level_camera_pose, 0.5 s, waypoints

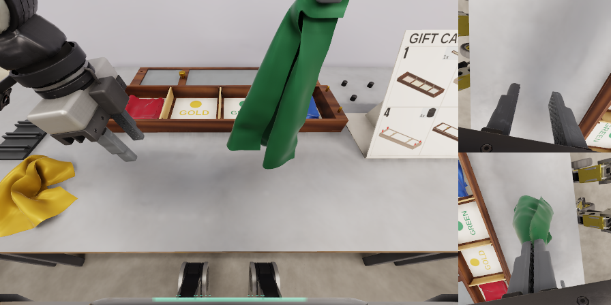R 89 33 213, 0 100 0, 1 0 -100, 2. L -168 236 202, 17 98 5, -1 -5 100, 36. Base. Head 0 52. Camera 408, 0 79 61, 100 0 0
R522508303500600500501500400002 L458559300517598505499495600036 B500500500 E500500

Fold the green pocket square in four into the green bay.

R522508303500600500501500400001
